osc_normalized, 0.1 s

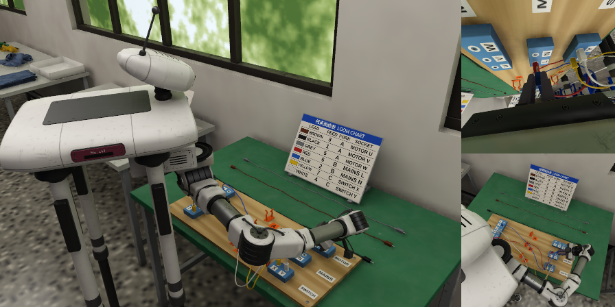R 601 -151 100, -46 53 -71, -75 -67 -1, 12. Base. Camera 116 -1170 1080, 18 86 -48, 97 -23 -5

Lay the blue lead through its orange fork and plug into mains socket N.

[-0.003, -0.004, -0.026, 0.000, 0.000, 0.000, 1.00, 0.000, 0.000, 0.000]
